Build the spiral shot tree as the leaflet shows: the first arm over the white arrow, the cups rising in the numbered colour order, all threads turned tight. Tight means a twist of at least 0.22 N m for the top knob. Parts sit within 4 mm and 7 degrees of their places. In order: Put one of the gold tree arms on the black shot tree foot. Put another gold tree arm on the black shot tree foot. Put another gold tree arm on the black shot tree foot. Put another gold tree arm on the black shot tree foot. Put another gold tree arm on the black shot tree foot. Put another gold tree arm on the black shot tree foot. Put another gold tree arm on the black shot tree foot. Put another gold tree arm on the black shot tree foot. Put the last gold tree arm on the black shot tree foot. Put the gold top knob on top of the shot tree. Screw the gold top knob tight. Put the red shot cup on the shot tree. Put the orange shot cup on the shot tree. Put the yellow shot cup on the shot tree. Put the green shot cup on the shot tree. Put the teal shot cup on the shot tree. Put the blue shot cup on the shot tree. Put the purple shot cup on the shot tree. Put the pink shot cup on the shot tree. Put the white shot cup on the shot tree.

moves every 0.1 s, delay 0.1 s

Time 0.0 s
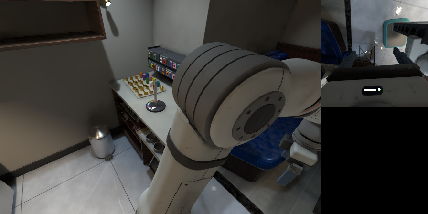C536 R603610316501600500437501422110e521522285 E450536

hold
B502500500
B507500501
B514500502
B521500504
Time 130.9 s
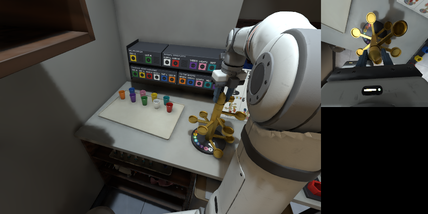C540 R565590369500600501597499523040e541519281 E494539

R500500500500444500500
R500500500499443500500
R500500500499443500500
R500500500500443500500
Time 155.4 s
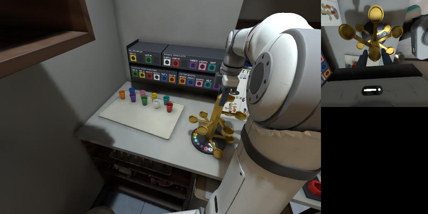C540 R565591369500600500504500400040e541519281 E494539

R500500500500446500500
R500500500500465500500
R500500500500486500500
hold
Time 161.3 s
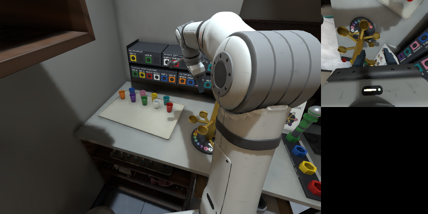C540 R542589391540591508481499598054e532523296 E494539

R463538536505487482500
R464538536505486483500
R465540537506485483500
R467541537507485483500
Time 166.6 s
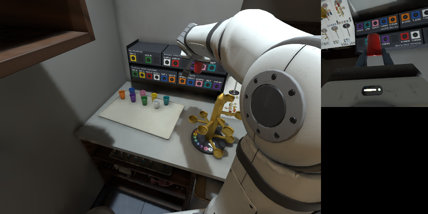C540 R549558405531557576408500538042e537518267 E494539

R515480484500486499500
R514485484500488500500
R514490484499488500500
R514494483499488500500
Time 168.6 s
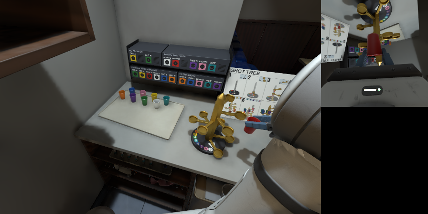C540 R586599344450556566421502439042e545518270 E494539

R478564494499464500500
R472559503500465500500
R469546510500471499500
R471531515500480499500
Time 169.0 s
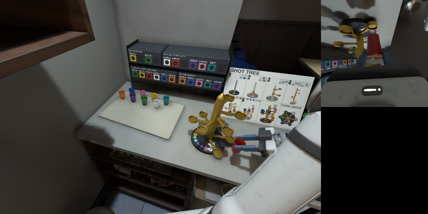C540 R577628341424557530464501407042e571527290 E494539

R478517514500489499500
R485508511500495500500
R493502506
hold
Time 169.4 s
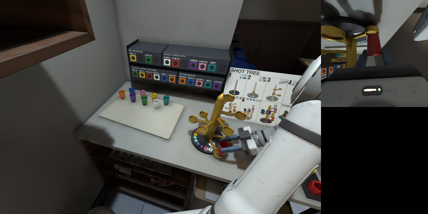C540 R568634346420558518479501402042e572529297 E494539

hold
hold
R499502500
R498505501
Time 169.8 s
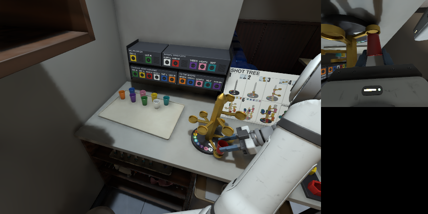C540 R568634347420558518479501402042e572529297 E494539

R498508501
R499510501
R499508500
R500505500
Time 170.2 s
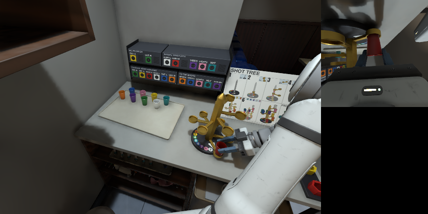C540 R568638347420558518479501402042e573530298 E494539

R500503500
hold
hold
R500500500500500500510
R500500500500500500509
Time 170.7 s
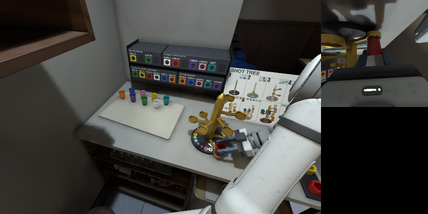C540 R568639347420558518479501402042e574531299 E494539

hold
hold
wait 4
R506498498
R512496496
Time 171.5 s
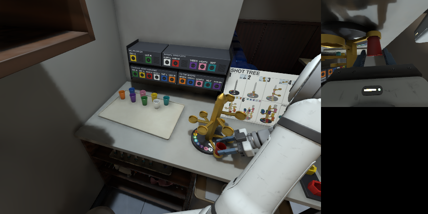C540 R568639347420558518479501402051e574531299 E494539

R519492493499500499500
R522488488499499498500
R516484480499498497500
R505481473499497495503
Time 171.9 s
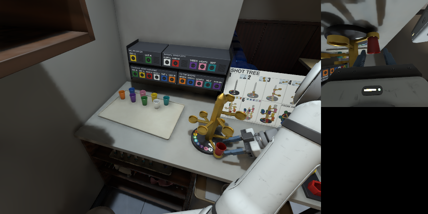C540 R576635343421559517479501402051e574530295 E494539

R488476464499495492500
R475473459498494490500
R464473465498494490500
R458475477499494492500
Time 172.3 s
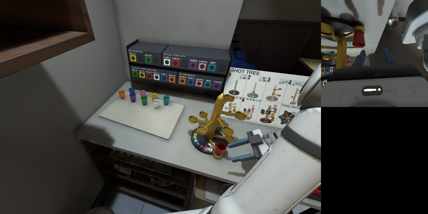C540 R570625328428568511486501401054e555521280 E494539

R452478493499494494500
R449480507499494496500
R447483522499495498500
R447485532500497499500
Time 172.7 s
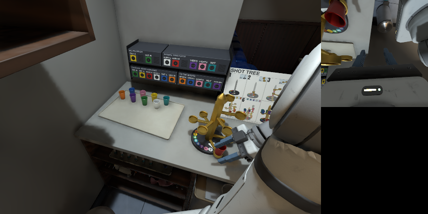C540 R553617326433574505493501400054e541518270 E494539

R447487540
R449490544
R452493547
R454495550500501501500
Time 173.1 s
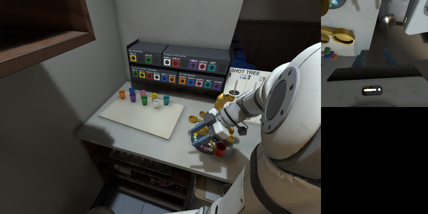C540 R531612340434575503496501400054e538518268 E494539

R454497552500503500500
R456499553500506499500
R457501554501508498500
R459503555501509497500
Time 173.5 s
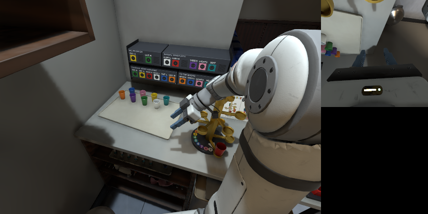C540 R513610361435576505493500400054e539519279 E494539

R459506556500510498500
R460507557500511499500
R460508557500512499500
R460508556500512500500
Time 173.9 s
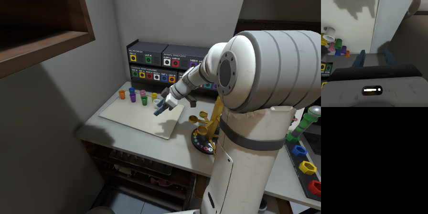C540 R494612386440578514478501403054e534523298 E494539

R459509556501512501500
R458509556502512502500
R458508555502512503500
R458508555502512504500
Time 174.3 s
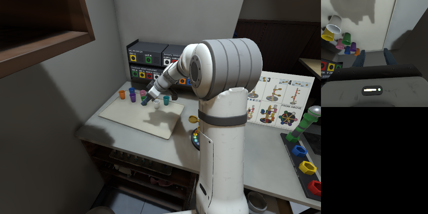C540 R480615406442578523464501407054e529529310 E494539

R458509555502512505500
R457510555503511505500
R457511554504511505500
R457513553504510506500
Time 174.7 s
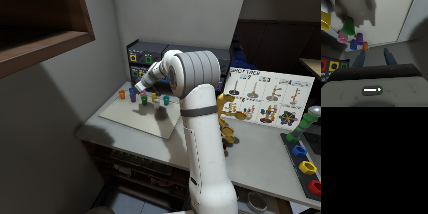C540 R460619431442573536448501415054e517543329 E494539

R457515553504510506500
R458518552504510505500
R461521546504509505500
R468523538504507504500
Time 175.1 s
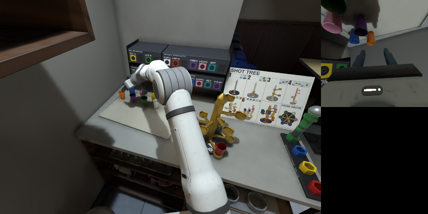C540 R445623449443568546438501422054e509556340 E494539

R478521526
R487516514501502502500
R494509506
hold
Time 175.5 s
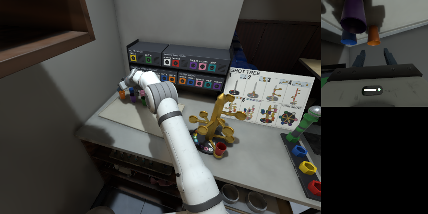C540 R435632461443564552433500426054e503572348 E494539

hold
hold
R497505503
R493510506
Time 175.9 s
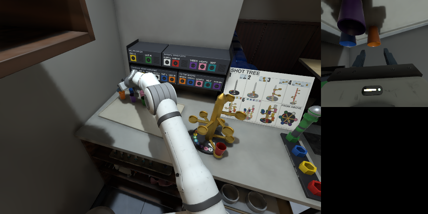C540 R435632461443564552433500426054e503572348 E494539

R492517506
R495519505
R498516503501500500500
R499512501
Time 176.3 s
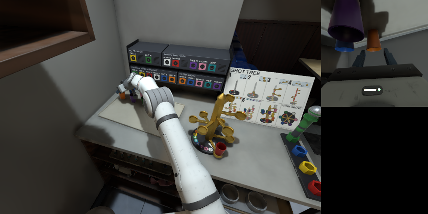C540 R432639464443564552433500426054e501579351 E494539

R500506499
hold
R501500500
R500500500500500500486
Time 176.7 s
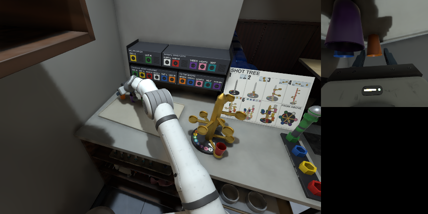C540 R432642464443564552433501426054e500580351 E494539

hold
hold
hold
R500499500500500500497
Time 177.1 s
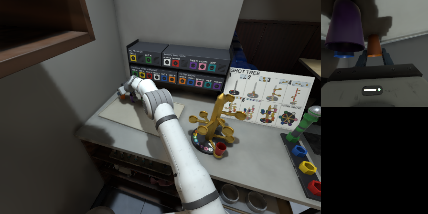C540 R432642464443564552433501426041e500580351 E494539

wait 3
R500494499
R501486499
R503473497
R508465493
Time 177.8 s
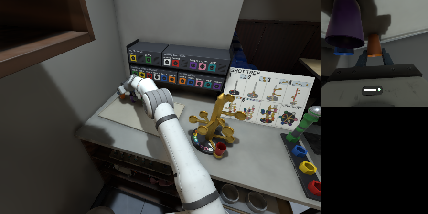C540 R432638464443564552433501426041e501577350 E494539

R517459484500499500500
R527460476500498500500
R536463468500497500500
R541467464500497500500
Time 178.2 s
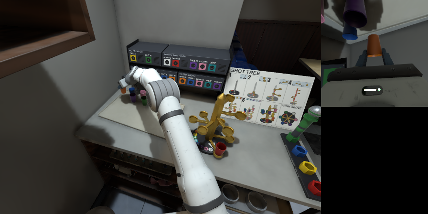C540 R441622456442563551434501425041e508559341 E494539

R544470461499497500500
R545472460499497499500
R545474460500497499500
R545475460500497500500
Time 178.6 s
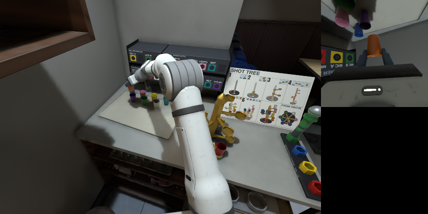C540 R459610440441564549437501422041e520540326 E494539

R545476459499496500500
R546477459499496500500
R546478459
R546479459500497500500
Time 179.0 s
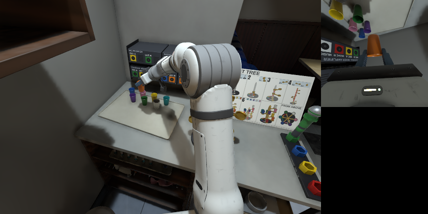C540 R475601425438564546441501420041e528531314 E494539

R546480458500496499500
R547481458
R547482457499497499500
R547484457
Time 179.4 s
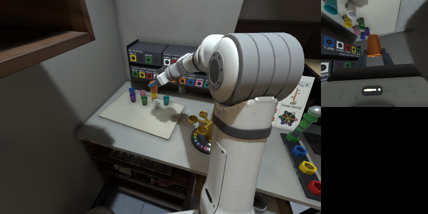C540 R497592406437564544444502417041e537521292 E494539

R547487457
R547489456
R548490456500501500500
R548492456500502500500
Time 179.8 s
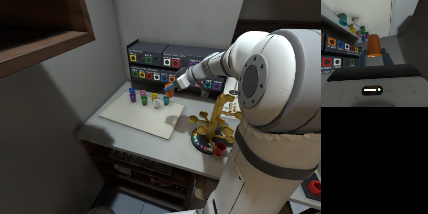C540 R514587390436564543445502417041e539519279 E494539

R548494456499504500500
R548494456499505500500
R549495456499506499500
R549496457499507499500
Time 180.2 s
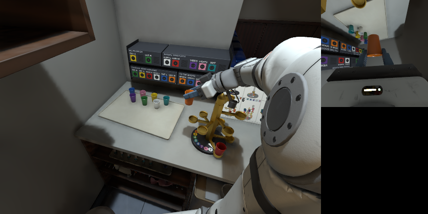C540 R536584369439564547440501420041e534518261 E494539

R550498458499508500500
R551501459500508500500
R553505461500508499500
R554509463499509499500
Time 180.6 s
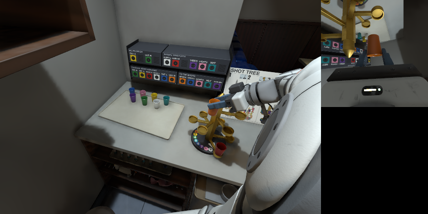C540 R556584352445564554431502427041e528519257 E494539

R553515470499508500500
R550522478499507500500
R545532491499506500500
R540539502499505500500
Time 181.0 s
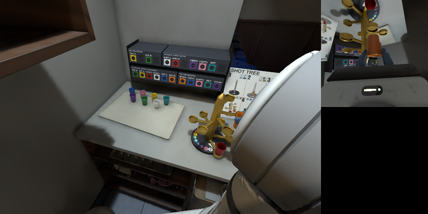C540 R575589342450564559424502435041e531518262 E494539

R533547515499504500500
R526552524
R516553532500501499500
R508551536
